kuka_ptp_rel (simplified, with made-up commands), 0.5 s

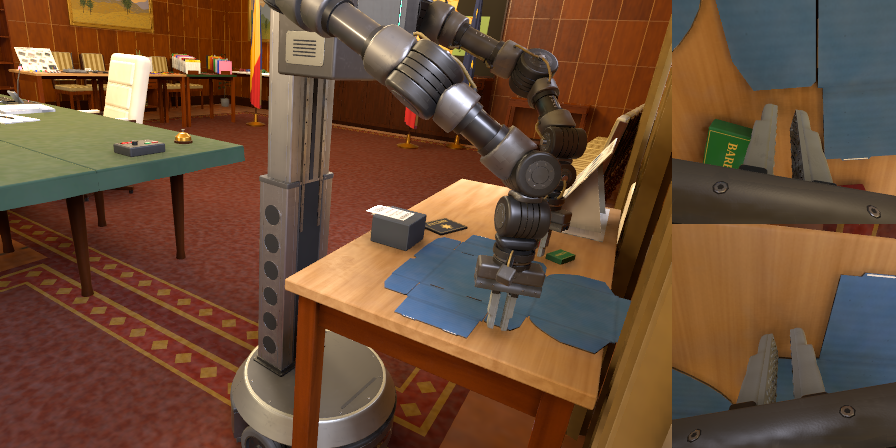R joints 67 9 -116 38 -54 8 13, 597 -225 25, -1 0 -100, -92 -40 0, 13. L joints 71 14 -122 59 -49 1 39, 553 208 25, 0 0 -100, -98 21 0, 13. Torso joints 897. Base. Camera 781 -1012 469, -55 76 -35, 79 61 7

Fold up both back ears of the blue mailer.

R: PTP_REL {A1 -1.43, A2 -1.77, A3 -1.20, A4 -4.46, A5 0.97, A6 2.04, A7 -1.28}
L: PTP_REL {A1 -1.34, A2 -0.89, A3 -0.34, A4 -2.63, A5 0.85, A6 0.64, A7 -1.00}
